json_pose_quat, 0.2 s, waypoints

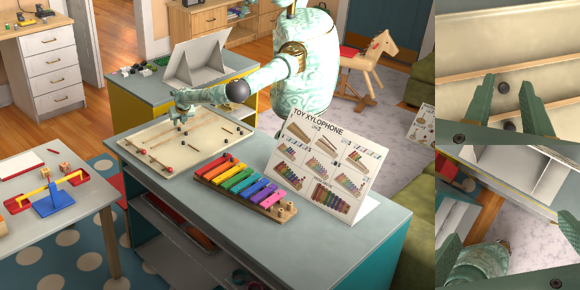R 327 -363 382, 41 -2 -91, -2 -100 1, 110. L 587 249 51, 22 -46 -86, -90 -44 0, 29. Base. Camera 258 2058 1127, 7 -83 -55, -100 -8 0
{"right": {"position": [0.327, -0.363, 0.382], "rotation": [0.007, 0.978, -0.010, 0.209], "gripper": 0.110}, "left": {"position": [0.587, 0.249, 0.051], "rotation": [0.139, 0.817, -0.513, 0.223], "gripper": 0.029}, "base": [0.000, 0.000, 0.000]}

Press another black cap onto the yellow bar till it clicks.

{"right": {"position": [0.326, -0.364, 0.382], "rotation": [0.007, 0.978, -0.011, 0.210]}, "left": {"position": [0.587, 0.250, 0.032], "rotation": [0.137, 0.818, -0.513, 0.221]}}
